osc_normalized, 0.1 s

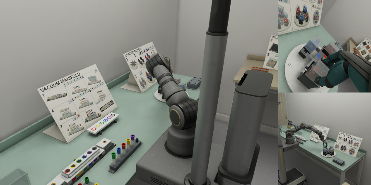R 375 -510 902, 1 2 -100, 1 -100 -2, 28, tips 13 18 105, 21 59 106, 5 59 105. Base. Camera -209 756 1523, 48 -76 -43, -85 -53 -1

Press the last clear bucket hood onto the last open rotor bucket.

[-0.001, -0.001, -0.014, 0.000, 0.000, 0.000, 0.68, 0.000, 0.000, 0.000, 0.000, 0.000, 0.000, 0.000, 0.000, 0.000, 0.000, 0.000, 0.000]
